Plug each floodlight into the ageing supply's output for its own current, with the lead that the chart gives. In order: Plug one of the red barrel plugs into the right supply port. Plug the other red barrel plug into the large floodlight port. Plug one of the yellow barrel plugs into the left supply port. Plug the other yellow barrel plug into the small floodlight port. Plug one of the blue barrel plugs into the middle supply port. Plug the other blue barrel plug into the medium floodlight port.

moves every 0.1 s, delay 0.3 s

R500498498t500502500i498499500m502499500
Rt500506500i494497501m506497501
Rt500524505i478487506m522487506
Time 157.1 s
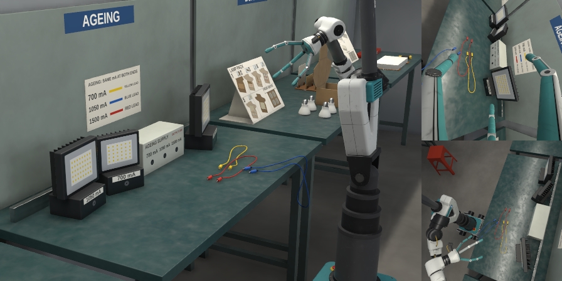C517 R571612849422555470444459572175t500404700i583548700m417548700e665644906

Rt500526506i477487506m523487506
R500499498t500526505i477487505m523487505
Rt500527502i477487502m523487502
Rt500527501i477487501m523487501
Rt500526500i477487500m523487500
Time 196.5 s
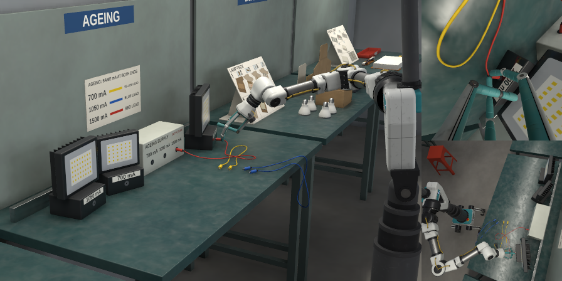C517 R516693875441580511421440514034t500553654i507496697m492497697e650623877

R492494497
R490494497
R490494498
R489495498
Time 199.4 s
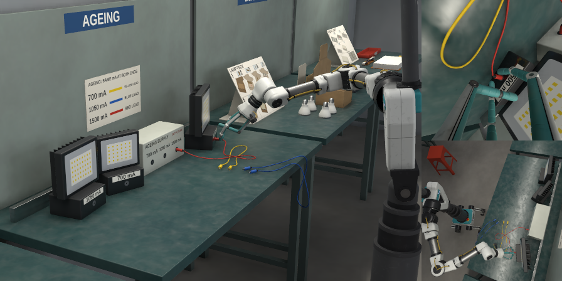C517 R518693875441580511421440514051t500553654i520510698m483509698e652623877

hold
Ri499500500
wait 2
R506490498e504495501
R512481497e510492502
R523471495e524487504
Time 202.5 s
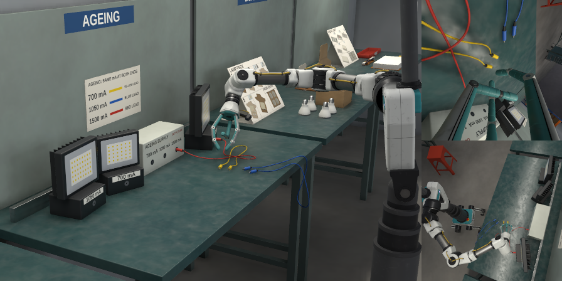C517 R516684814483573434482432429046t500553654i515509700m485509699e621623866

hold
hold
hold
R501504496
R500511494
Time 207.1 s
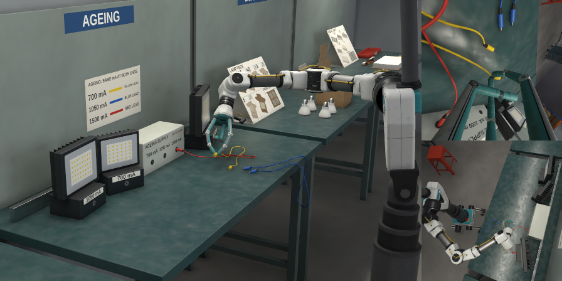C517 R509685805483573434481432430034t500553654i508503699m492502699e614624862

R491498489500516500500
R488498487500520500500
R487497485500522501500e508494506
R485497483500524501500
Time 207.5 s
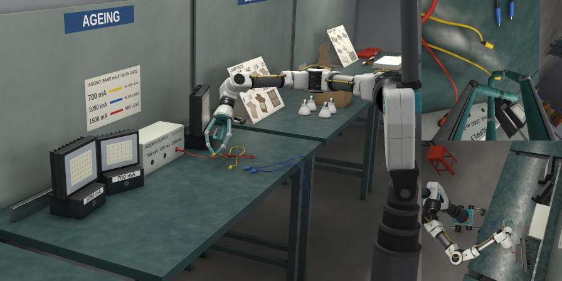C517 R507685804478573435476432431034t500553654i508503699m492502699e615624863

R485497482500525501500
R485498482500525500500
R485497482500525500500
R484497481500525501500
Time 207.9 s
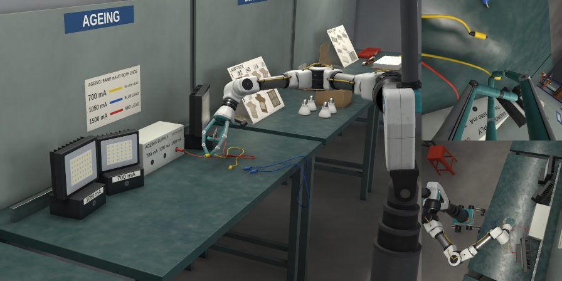C517 R502685801463573443460432438034t500553654i508503699m492502699e617622865

R484497480499525501500
R484497480499525501500e487501492
R484497480499525501500
R484497480499525501500
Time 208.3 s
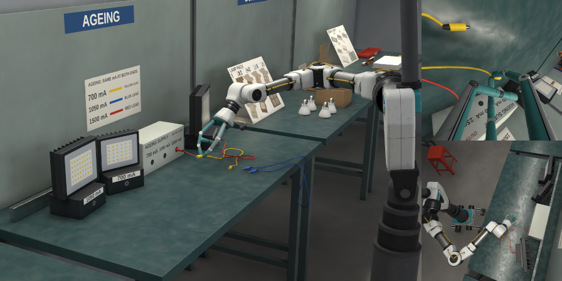C517 R496685797450574455445432450034t500553654i508503699m492502699e617620865

R484497480500525501500
R483497480500525501500
R482497481500525501500
R482497481500526501500
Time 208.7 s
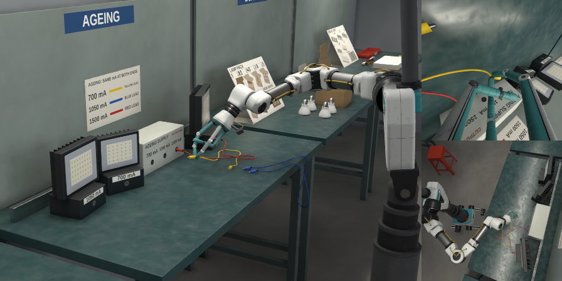C517 R490685792440573469435432467034t500553654i508503699m492502699e613620862

R481497481500526501500
R481497481500526501500e467509468
R481497481500525501500
R481496481500525501500
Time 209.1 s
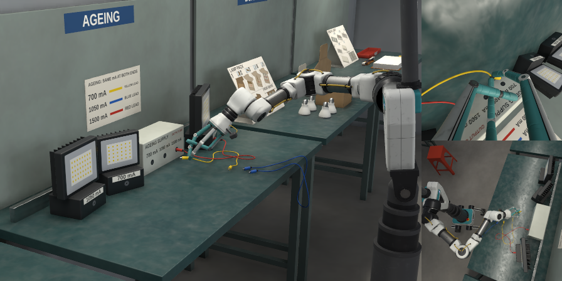C517 R484684787434573486428432485034t500553654i508503699m492502699e605625855

R481497481500525501500
R481497481500525500500
R481498481500525500500
R480498482501525500500e469500448
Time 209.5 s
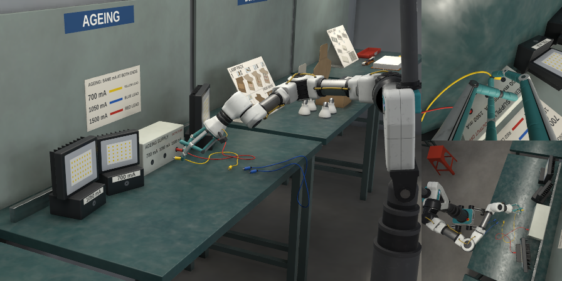C517 R478684784432573502427432502034t500553654i508503699m492502699e594627845

R480500484501524501500
R478504490501519501500
R477509497500514501500
R478513504
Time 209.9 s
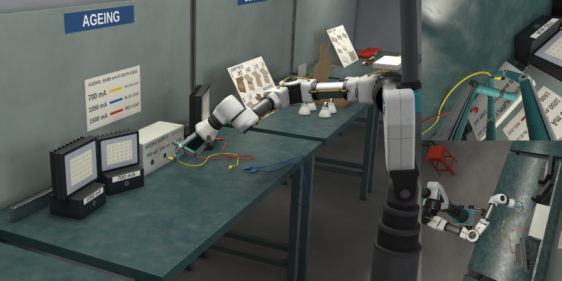C517 R472684779436573522430432524034t500553654i508503699m492502699e584629830

R480514507500504500500
R485511507
R489508505
R494504503
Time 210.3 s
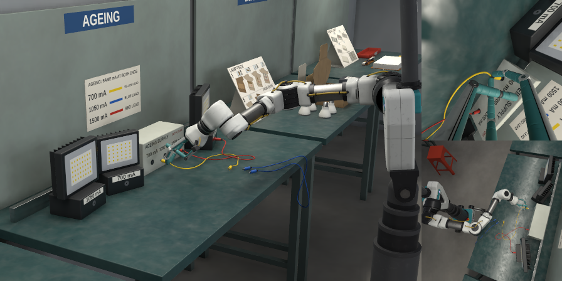C517 R465686779439573531435432533034t500553654i508503699m492503699e578630817

hold
R499500500
R500499499
hold
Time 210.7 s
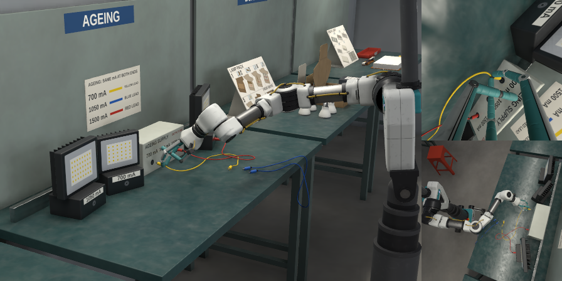C517 R461690781440573532435432534034t500553654i508503699m492502699e577632814

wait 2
R499498502500500499500
R498497504499500498500
R496496508498499496500
R495496509497499496500
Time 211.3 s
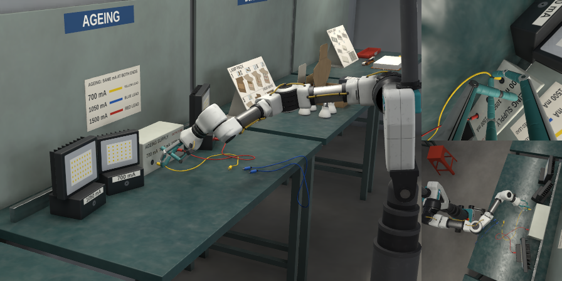C517 R461690781440573532435432534034t500553654i508503699m492502699e577632814

R495497509498499496500
R496499507498500497500
R497500504
R498500503
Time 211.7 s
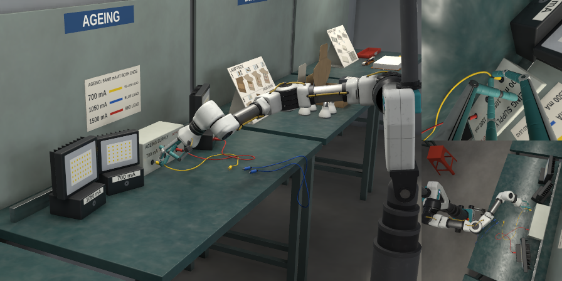C517 R459690783442576530433435535034t500553654i508503699m492502699e577631814

hold
hold
hold
hold
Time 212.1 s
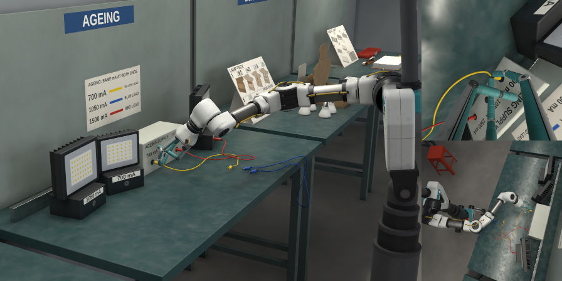C517 R458690785444578529431437536034t500553654i508503699m492502699e577630814

hold
R501499501
R500500502
R500500503
R499501503
R498500502
R498500502
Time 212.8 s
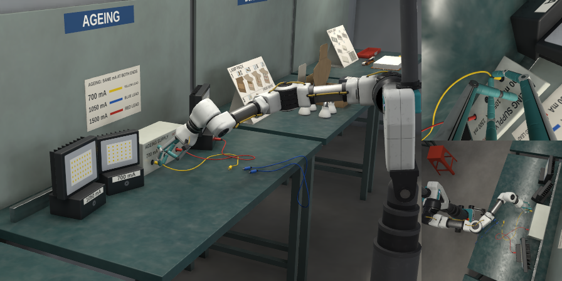C517 R458690786444578529431437536034t500553654i508503699m492502699e577630814

R497499501
R496498502
R495496503
R494496504
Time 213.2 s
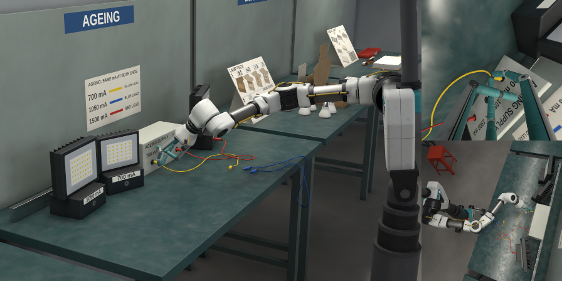C517 R457691787444578529431437536034t500553654i508502699m492502699e577631814

R494495504e497495494
R493495505
hold
hold
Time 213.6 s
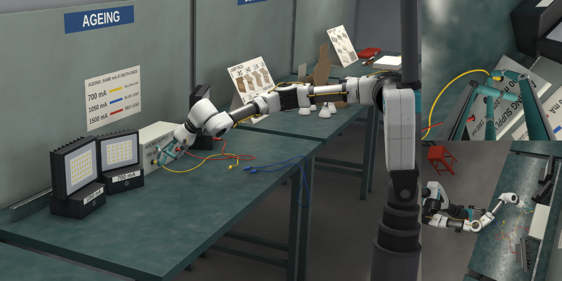C517 R456691787444578528431437536033t500553654i507498698m492498698e576631813

hold
hold
R500498501
R503500498
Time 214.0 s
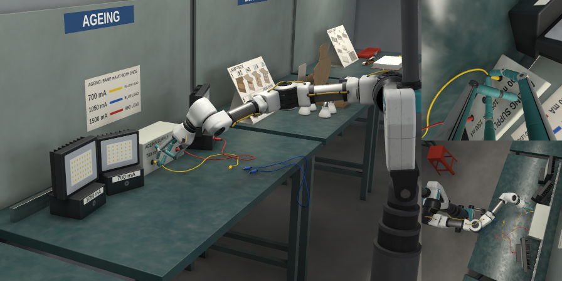C517 R455690787444578528431438536035t500553654i507495697m492495697e576629812

R507500497
R509500495
R510498494
R510498494
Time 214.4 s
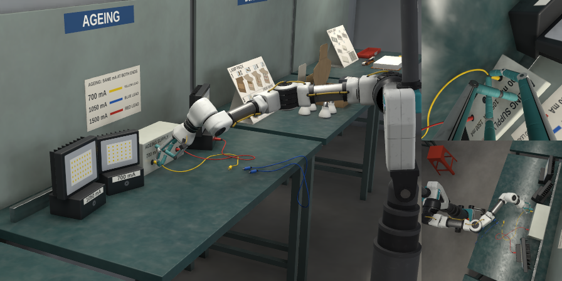C517 R456690787444578528431437536034t500553654i507497698m492496697e576629812

R508497495
R505498497
hold
hold
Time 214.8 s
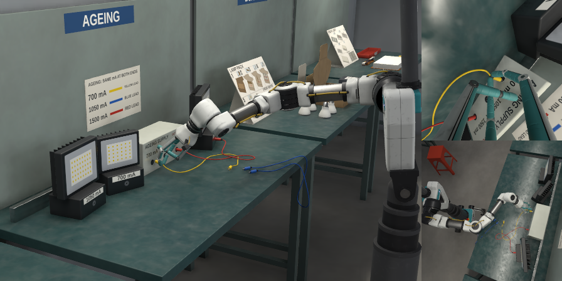C517 R458690786444578529431437536033t500553654i507501699m492501698e577630814

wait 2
R500498498500499498500
R499498499498499496500
R498498499497498494500
R497498499496498493500
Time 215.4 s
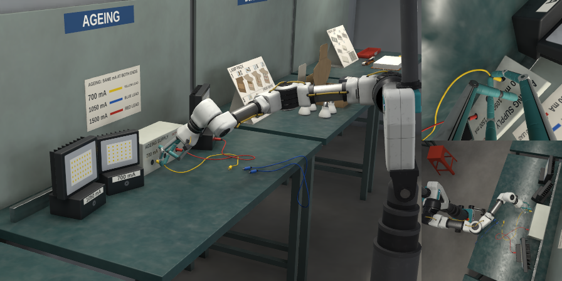C517 R459690786444578529431437536033t500553654i507501699m492501698e577630815

R497498499496498493500
R498498499497498494500
R499498499
R499498499499499497500
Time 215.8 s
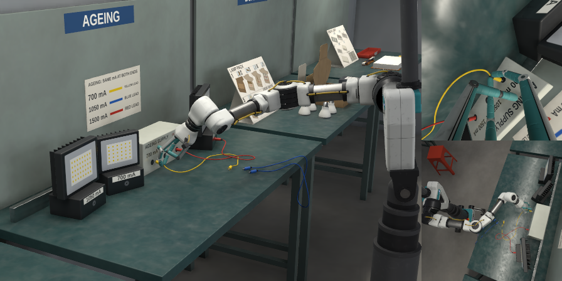C517 R459690786447580526428441536033t500553654i507502699m492501698e576629813

hold
hold
hold
hold
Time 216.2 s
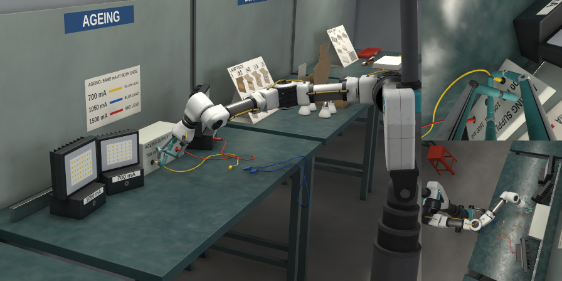C517 R458691785451584523424446536033t500553654i507502699m492501698e575628811

R501499500
R500500501
R499501502
R498502502
R498502502
R497501502
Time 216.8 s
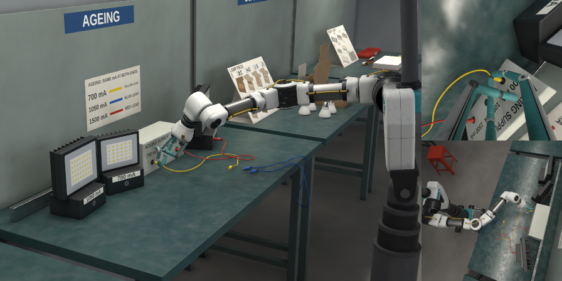C517 R458691785452585522423447537033t500553654i507502699m492501698e575628810

R497499502
R496498502
R495496503500500501500
R495495504
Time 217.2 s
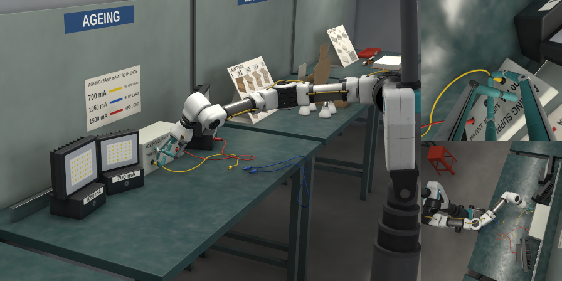C517 R457692787452585522423447537032t500553654i507502699m492500698e575628809

R494495504
R494495505
hold
R496496505
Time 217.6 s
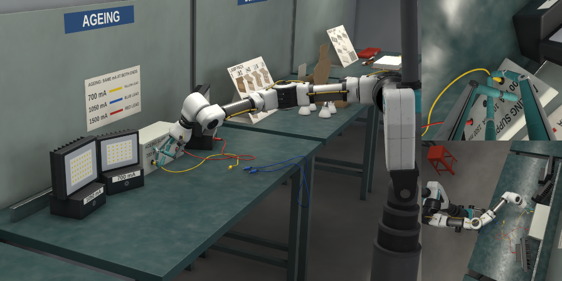C517 R456692787452585522423448537032t500553654i507500698m493498697e575628808

hold
hold
R498497504
hold
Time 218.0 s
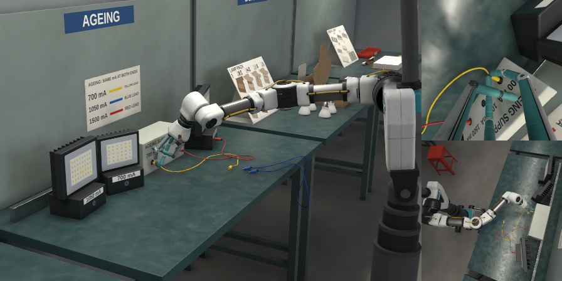C517 R455691787452585522423448536034t500553654i507497698m494494696e574628807

hold
R498495505
R498494507
R497492508
R496492509
R495493509
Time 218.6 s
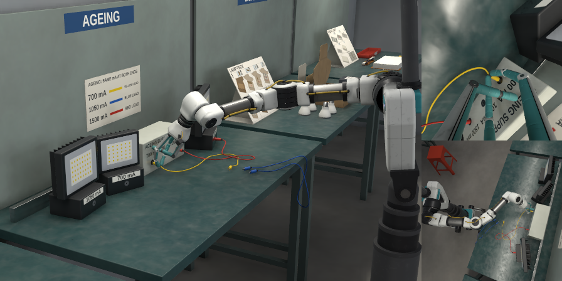C517 R455691787452585522423448536034t500553654i508497698m494493696e574628807

R494494509
R493495509i489506498m507510501
R492495510t500503498i482509495m510514500
Rt500505497i479507494
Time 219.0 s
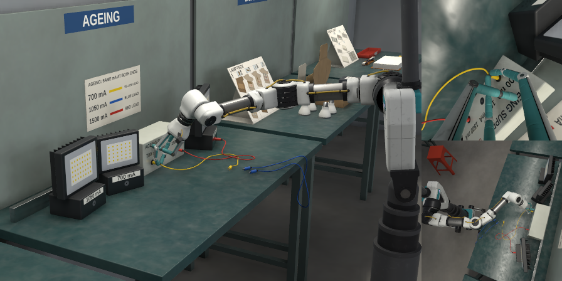C517 R454689788452585521423448536035t500552655i508496698m494492696e574627808

R494497509t500508494i475505491m512513499
R496499507t500510493i472503490m515511498
R499501504t500510492i472503489m518509497e498497496
R501503501
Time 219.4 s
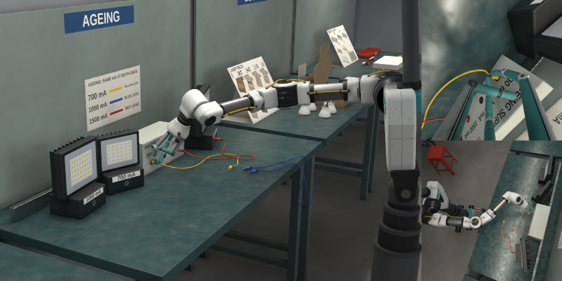C517 R454689788451585522423447536033t500551656i508498698m493495697e574627807

R503503499
R504504498
R505504498t500494502i489498496m515504495
R505504497t500491503i484495494m522504492
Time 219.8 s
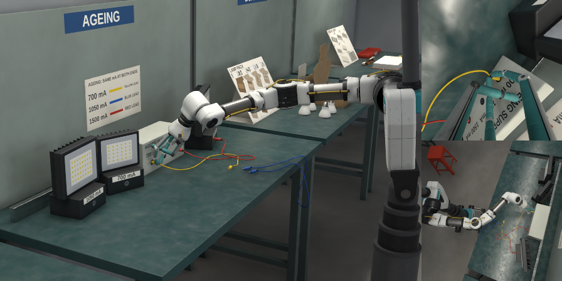C517 R454690788451584522424446536035t500556654i507501698m491498698e575627809

R505502497t500491505i479492491m527503490
Rt500499501i478492490m528502489
R504500497t500502501i477493490m528502489
R503500497
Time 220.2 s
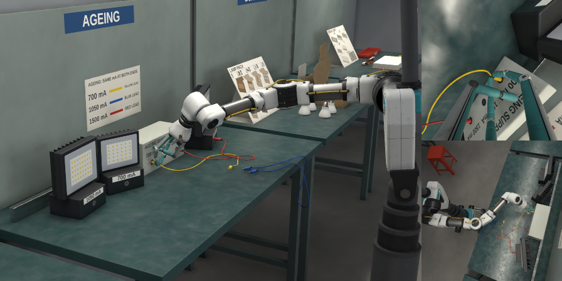C517 R455691788451584522424446536032t500552653i508504699m493502698e575627809

hold
hold
Ri507504500m489506500
Ri512507500m491505498
Ri512506499m491505497
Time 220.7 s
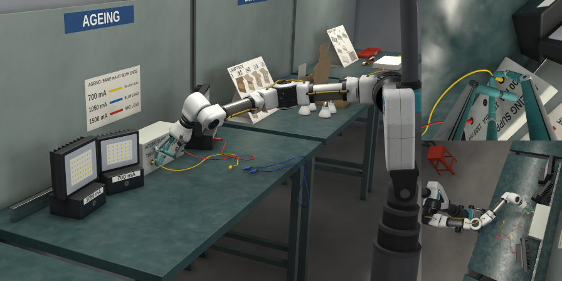C517 R456691787452585522424447537034t500553654i509506699m495504698e575628809

Ri508503500m490505499
Ri499498501m496501503
Ri496497501m499499504
Ri495497501m503498503
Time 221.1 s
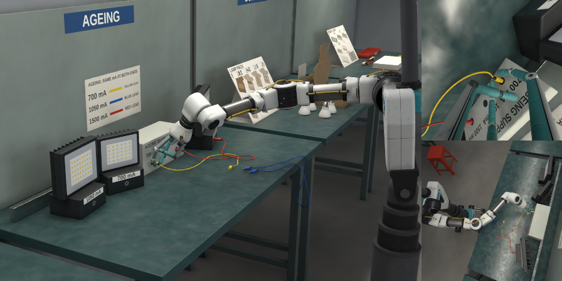C517 R456692787452585522423447537049t500553654i519512698m486509695e575628809

Rm503498501
hold
hold
hold
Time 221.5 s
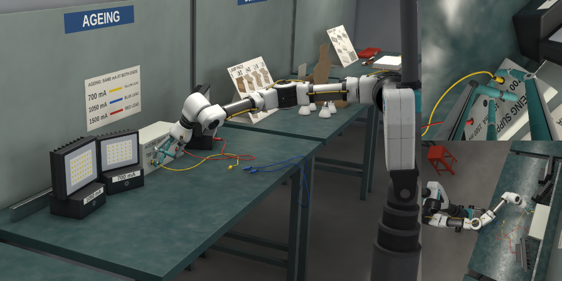C517 R456692787452585522424447537047t500553654i516509700m484510699e575628809

R506490497
R511481494
R522471488
R531467485500498500500
R541471491500491500500e517490544
R547478501499482501500e527493561
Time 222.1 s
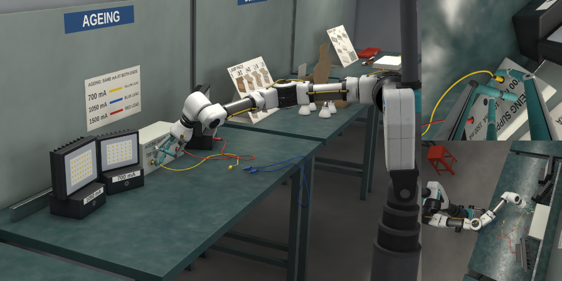C517 R457691787452585522424447537046t500553654i515509700m485509699e575627811

R550487513499472501500e540498575
R551495521498465502500e550502580
R551500526499461502500e557504577
R551503528499459502500e561503571
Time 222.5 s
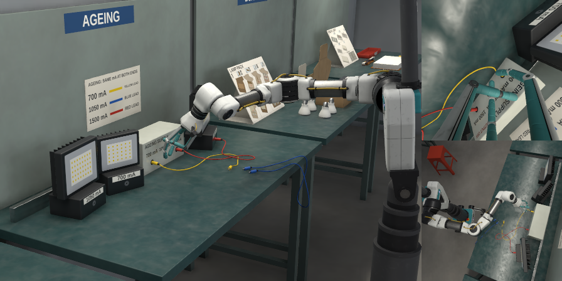C517 R465682783450584520422446533046t500553654i515509700m485509699e580624823

R550503528499459503500e563501563
R549503529498459503500
R547503529498459503500
R547503529498458503500
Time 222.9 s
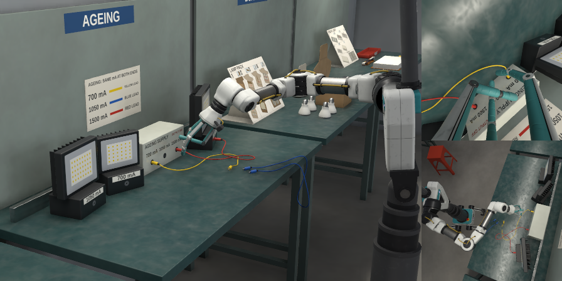C517 R482680789445583497417445500046t500553654i515509700m485509699e595624847

R546503528498458503500
R545503528498459503500
R544502528499459503500
R543502527499459503500
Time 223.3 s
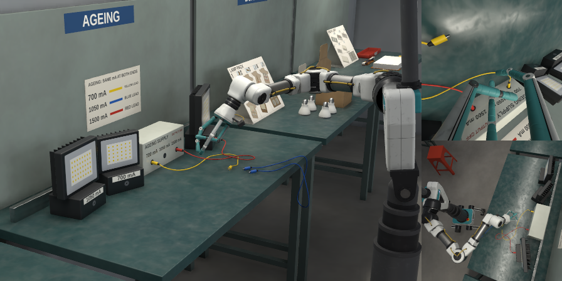C517 R497682797449581473426442466046t500553654i515509700m485509699e614624862

R541501524499461503500
R536501520498465502500
R529500515498472502500
R523500512499478501500
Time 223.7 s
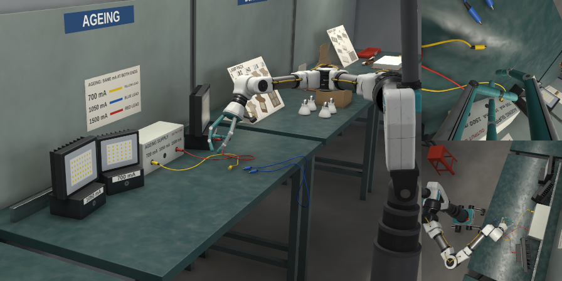C517 R511683805463580452448440439046t500553654i515509700m485509699e626623869

R517500508500485501500
R511499505500490501500e497499499
R507499502500494500500
hold
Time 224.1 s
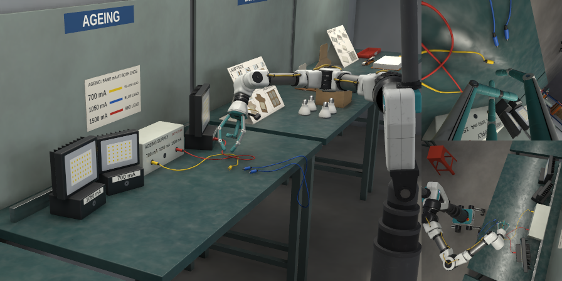C517 R521684810477578442470437428046t500553654i515509700m485509699e629625870

hold
hold
hold
R500505496
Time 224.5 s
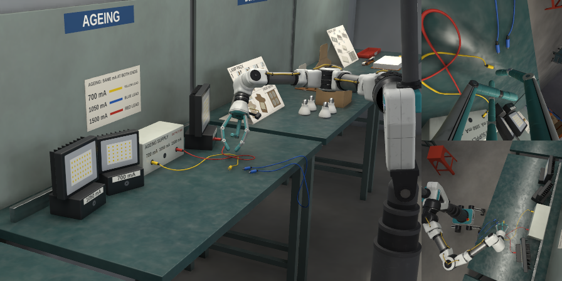C517 R525684812483578439479437425046t500553654i515509700m485509699e629624870

R499512494
R499520490
R498525488
R499528488501500501500
R499528489
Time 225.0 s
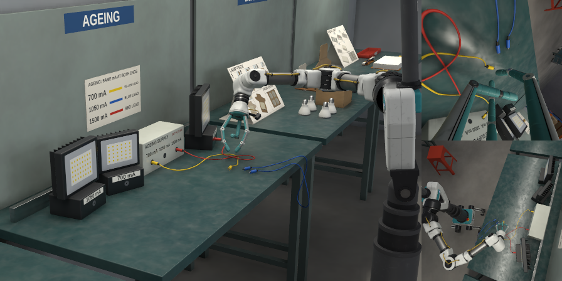C517 R525685811484578439479437425046t500553654i515509700m485509699e628625870

R499524492
R500519494
R500512497
R501508498e498501499
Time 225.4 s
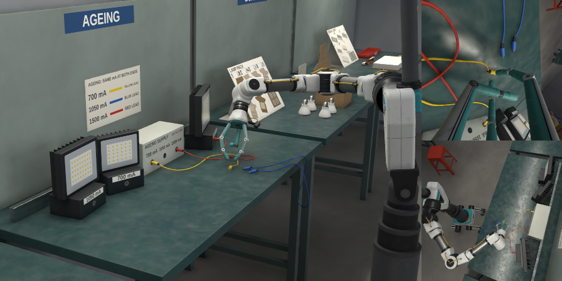C517 R524694808484578439479437425046t500553654i515509700m485509699e627628869

hold
hold
hold
hold
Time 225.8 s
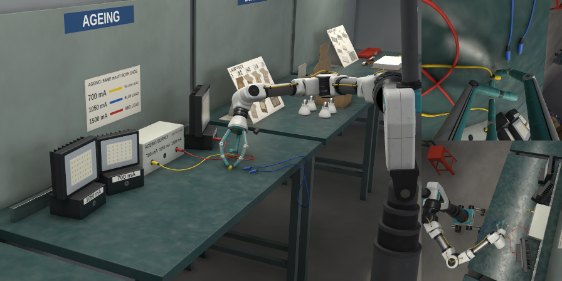C517 R524699807483578440480437425046t500553654i515509700m485509699e626630868

hold
Ri485491496m515491497
hold
Ri483490495m515492496
Ri483490494m517490494
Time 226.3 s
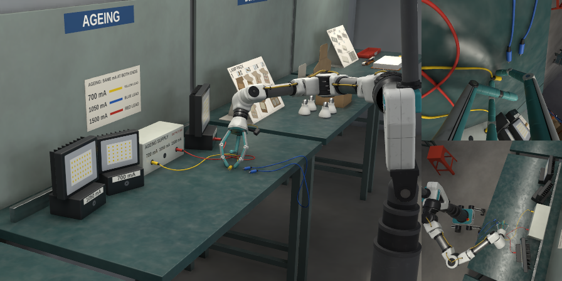C517 R524700807483578440480437425046t500553654i515509700m485509699e626629868

Ri481490492m520490492
Ri479490490m522491490
R501502500i478492490m523493490
Ri476494490m524495490
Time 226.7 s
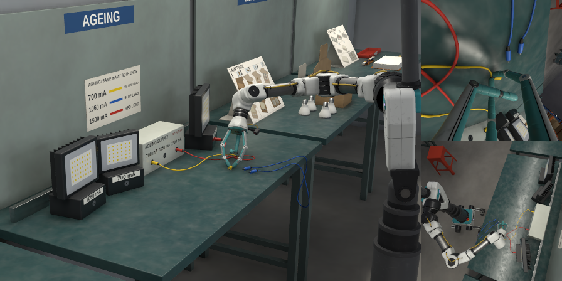C517 R524699807483578439480437425034t500553654i508503699m492503699e626629868

Ri475496490m525497490
hold
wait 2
R500491499
R499481497
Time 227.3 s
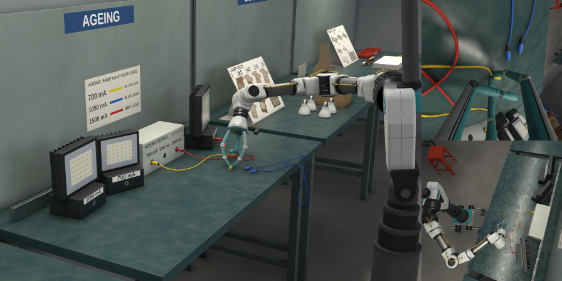C517 R524699807483578439480437425034t500553654i508503699m492503699e626629868

R493468491500500500500
R489459486500502500500
R485462483500507500500
R485470485500512500500
R486481489500518500500
